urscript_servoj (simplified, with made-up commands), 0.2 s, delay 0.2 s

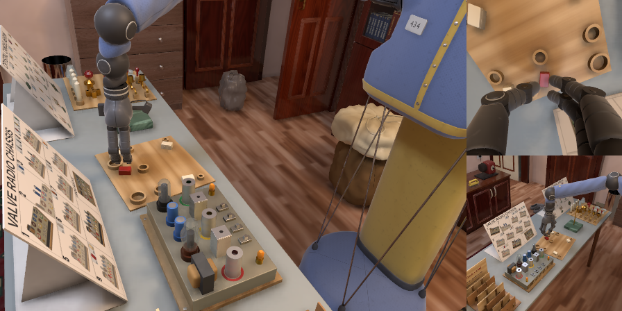R joints 95 28 -113 70 -72 11 63, 936 -257 73, -1 0 -100, 34 94 0, 13, tips 0 -19 177, 15 17 178, -15 17 178. Torso joints 719. Base. Camera 1089 617 651, -42 -72 -55, -89 46 8
servoj([1.6642, 0.4940, -1.9769, 1.2273, -1.2549, 0.1988, 1.0914])
rq_move(233)
set_thumb([0.000, -0.019, 0.177])
set_index([0.015, 0.017, 0.178])
set_middle([-0.015, 0.017, 0.178])
set_torso([0.719])
set_base([0.000, 0.000, 0.0000])

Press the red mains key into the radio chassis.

servoj([1.6435, 0.4933, -1.9776, 1.2249, -1.2320, 0.1772, 1.0853])
rq_move(210)
set_thumb([0.000, -0.026, 0.177])
set_index([0.015, 0.024, 0.178])
set_middle([-0.015, 0.024, 0.178])
set_base([0.000, 0.000, -0.0003])
